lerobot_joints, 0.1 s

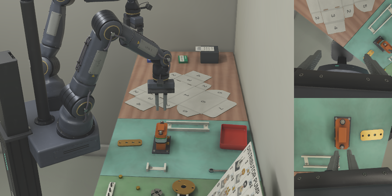R joints -8 19 -11 109 -24 56 130, 408 -267 1026, -5 -6 -100, -88 47 1, 20. L joints -36 28 -1 71 -16 92 36, 445 31 1232, 0 0 -100, 0 -100 0, 110. Torso joints 580. Base. Camera -436 -1711 1911, 42 79 -45, 87 -49 -3
{"right_j1.pos": -7.8, "right_j2.pos": 19.1, "right_j3.pos": -11.0, "right_j4.pos": 108.8, "right_j5.pos": -24.1, "right_j6.pos": 56.4, "right_j7.pos": 129.9, "right_grip.pos": 18, "left_j1.pos": -36.2, "left_j2.pos": 28.4, "left_j3.pos": -1.4, "left_j4.pos": 70.9, "left_j5.pos": -15.8, "left_j6.pos": 92.4, "left_j7.pos": 35.8, "left_grip.pos": 100, "t1.pos": 579.8, "forward.pos": 0.0, "left.pos": 0.0, "turn_left.pos": 0.0}

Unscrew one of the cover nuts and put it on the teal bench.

{"right_j1.pos": -11.2, "right_j2.pos": 23.8, "right_j3.pos": -16.7, "right_j4.pos": 109.4, "right_j5.pos": -22.6, "right_j6.pos": 51.2, "right_j7.pos": 154.7, "right_grip.pos": 18, "left_j1.pos": -36.2, "left_j2.pos": 28.4, "left_j3.pos": -1.4, "left_j4.pos": 70.9, "left_j5.pos": -15.7, "left_j6.pos": 92.4, "left_j7.pos": 35.8, "left_grip.pos": 100, "t1.pos": 579.8, "forward.pos": 0.0, "left.pos": 0.1, "turn_left.pos": 0.0}
